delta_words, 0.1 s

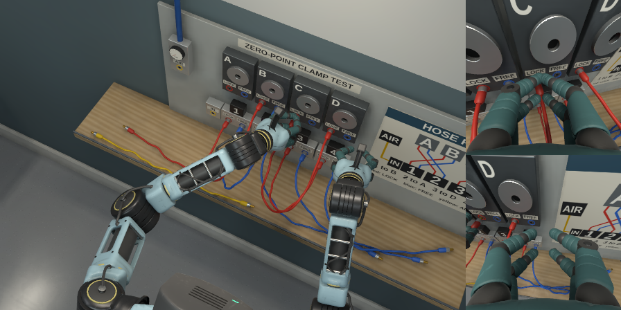R 327 1236 763, 28 53 80, 95 0 -33, 17, tips 19 -17 131, 19 17 131, -19 17 131, -19 -17 131. L 180 1266 885, 59 44 67, 75 -1 -66, 0, tips 19 2 131, 19 -6 133, -19 -11 129, -19 6 132. Base. Camera 1559, 2 85 53, 100 -2 0

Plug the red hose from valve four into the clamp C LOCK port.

R right 0 open 1i500500500m500500500r500500500 L right 5 down 2 away 12 tipaway 0t500468475i500548453m500540468r500456459 B500500500
